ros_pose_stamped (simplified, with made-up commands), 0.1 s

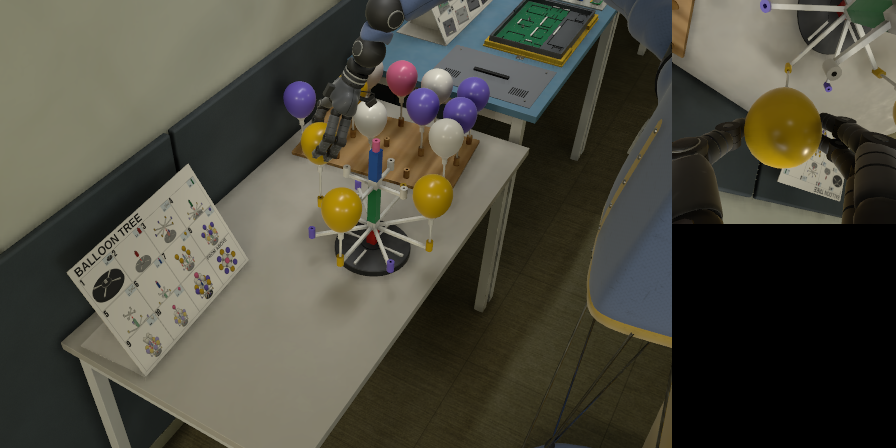R 856 -264 1033, 39 23 -89, -56 83 -2, 85, tips 0 -57 176, 15 52 178, -15 50 178. Base. Camera 218 1142 2138, 29 -69 -67, -92 -39 -1
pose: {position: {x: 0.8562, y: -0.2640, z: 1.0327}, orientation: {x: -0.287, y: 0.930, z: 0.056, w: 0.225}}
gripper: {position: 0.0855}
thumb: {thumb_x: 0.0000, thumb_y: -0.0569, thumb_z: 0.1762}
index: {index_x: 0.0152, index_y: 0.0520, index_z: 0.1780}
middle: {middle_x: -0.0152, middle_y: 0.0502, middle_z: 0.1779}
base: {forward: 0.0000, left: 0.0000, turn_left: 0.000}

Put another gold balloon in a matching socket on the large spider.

pose: {position: {x: 0.8570, y: -0.2643, z: 1.0269}, orientation: {x: -0.287, y: 0.929, z: 0.056, w: 0.225}}
gripper: {position: 0.0708}
thumb: {thumb_x: 0.0000, thumb_y: -0.0437, thumb_z: 0.1754}
index: {index_x: 0.0152, index_y: 0.0400, index_z: 0.1770}
middle: {middle_x: -0.0152, middle_y: 0.0395, middle_z: 0.1769}
